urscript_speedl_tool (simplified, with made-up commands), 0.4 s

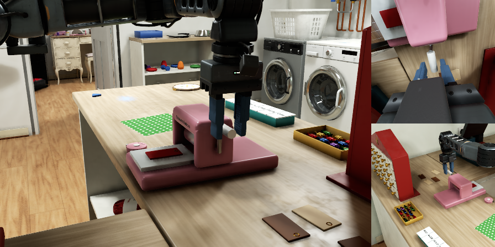R 74 205 640, -2 100 5, 93 0 36, 36. Camera 328, 0 29 96, 100 1 0

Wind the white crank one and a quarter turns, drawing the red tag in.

speedl(in_tool([-0.001, -0.001, 0.002, 0.00, 0.00, 0.00]), a=5)
rq_move(209)
